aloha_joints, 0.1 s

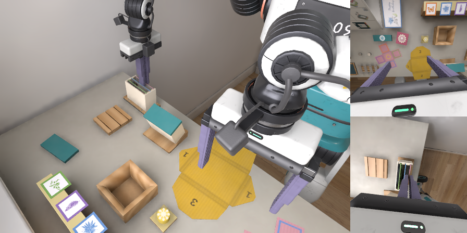R joints 48 123 -79 131 -90 57 -72, 190 -486 93, 0 0 -100, -99 13 0, 6. L joints 101 5 -85 82 100 -97 77, 439 -36 253, 0 0 -100, 0 -100 0, 128. Torso joints 327. Base. Camera 679 -8 638, -56 -39 -73, -59 80 3
[1.758, 0.093, -1.486, 1.423, 1.742, -1.697, 1.351, 1.00, 0.841, 2.147, -1.382, 2.293, -1.569, 0.990, -1.254, 0.04, 0.327, 0.000, 0.000, 0.000]

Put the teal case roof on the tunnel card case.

[1.758, 0.094, -1.486, 1.425, 1.742, -1.696, 1.352, 1.00, 0.846, 2.160, -1.366, 2.298, -1.552, 1.005, -1.263, 0.06, 0.327, 0.000, 0.000, 0.000]
